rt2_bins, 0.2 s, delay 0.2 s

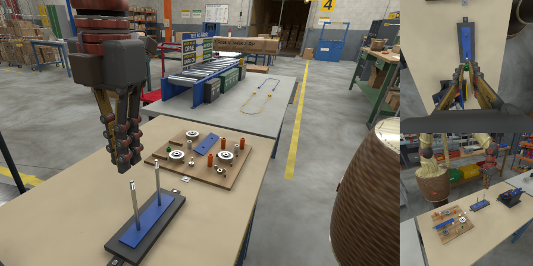R 449 487 197, 0 1 -100, -94 -35 0, 13. Base. Camera 145 611 396, 63 -63 -45, -70 -72 3

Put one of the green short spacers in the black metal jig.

0 128 125 123 128 128 128 238 128 128 128
